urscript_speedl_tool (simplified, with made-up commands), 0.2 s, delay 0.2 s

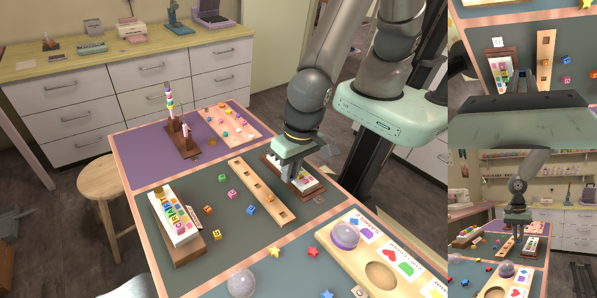R 151 435 408, 0 100 -1, -87 -1 -49, 15. Camera 495, -1 65 76, 100 2 0

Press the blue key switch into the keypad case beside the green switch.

speedl(in_tool([-0.059, -0.059, 0.016, 0.00, 0.00, 0.00]), a=5)
rq_move(255)
